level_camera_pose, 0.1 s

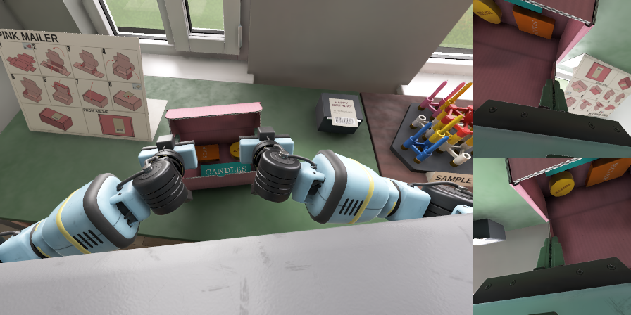R 57 462 367, -6 51 86, -100 -2 -6, 2. L -155 462 344, -13 50 85, -99 2 -16, 2. Base. Head -6 58. Camera 605, 0 84 53, 100 0 0
R514615342494551586400498494002 L461616336487550585401502484002 B500500500 E500500

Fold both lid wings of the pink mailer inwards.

R515621338493528596400498493000 L461621332486527595401502485000
